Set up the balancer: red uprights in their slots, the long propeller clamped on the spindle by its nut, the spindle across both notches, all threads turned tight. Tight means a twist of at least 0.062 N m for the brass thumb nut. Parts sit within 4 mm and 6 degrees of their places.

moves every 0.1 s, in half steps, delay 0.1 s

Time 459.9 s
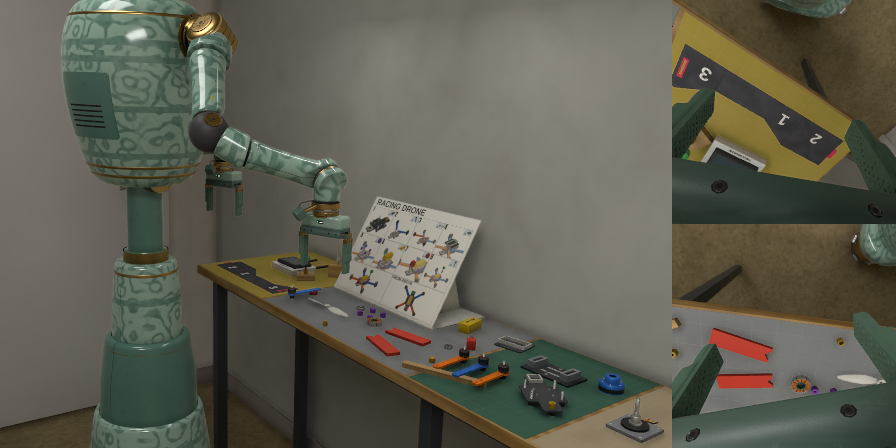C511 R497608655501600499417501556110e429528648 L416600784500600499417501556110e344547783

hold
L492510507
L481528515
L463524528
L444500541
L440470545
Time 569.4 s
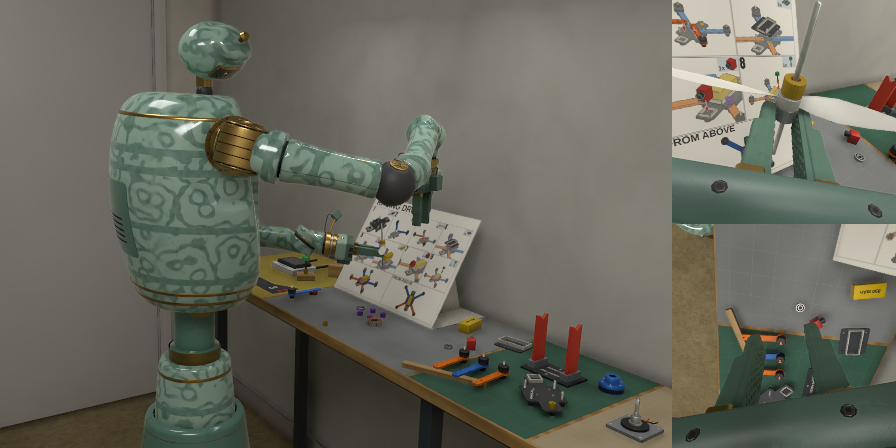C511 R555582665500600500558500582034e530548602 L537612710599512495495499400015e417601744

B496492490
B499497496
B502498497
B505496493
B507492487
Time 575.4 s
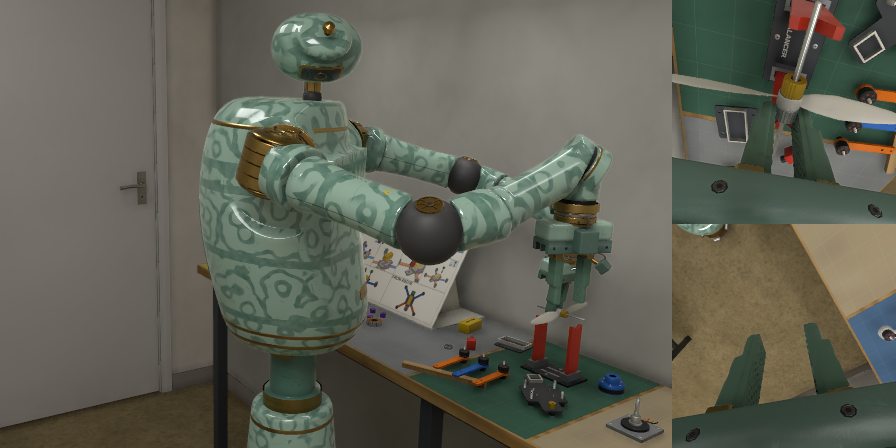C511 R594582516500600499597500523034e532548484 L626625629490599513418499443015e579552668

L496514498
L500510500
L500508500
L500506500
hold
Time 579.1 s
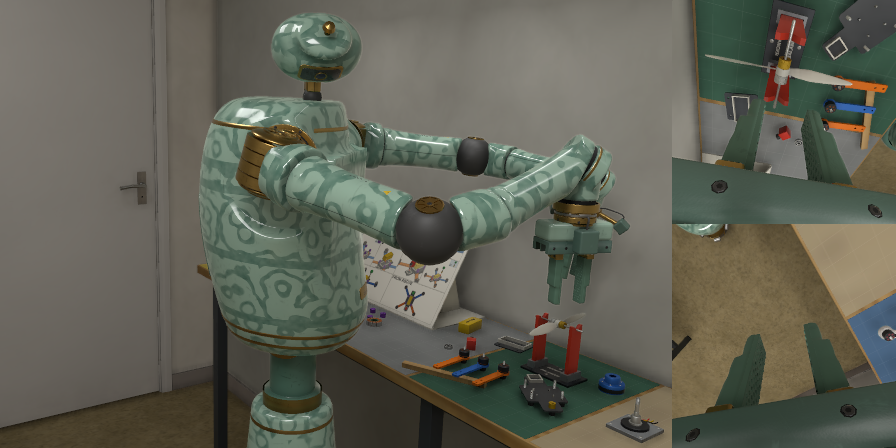C511 R594582516500600499597500523034e532548484 L630601620490599513418499443032e582539662

hold
hold
hold
hold
hold
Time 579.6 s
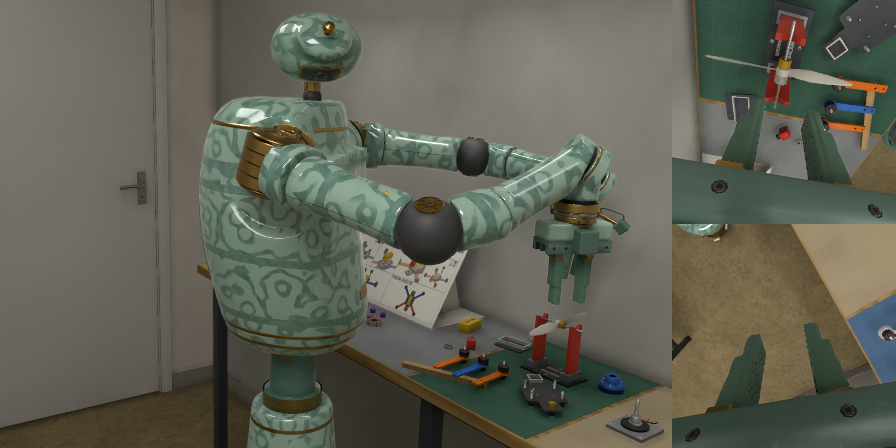C511 R594582516500600499597500523034e532548484 L630601620490599513418499443032e582539662

L500498500
done
